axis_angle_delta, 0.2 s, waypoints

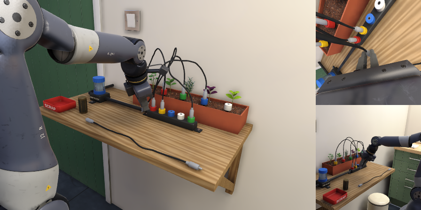R 499 61 923, 44 11 -89, -48 -81 -33, 12. Base. Camera -72 -377 1210, 77 52 -37, 57 -82 4

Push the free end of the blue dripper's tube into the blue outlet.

position: 2.2 -3.2 1.2; rotation: -0.74 -0.52 0.43 16.2; gripper: 0.0
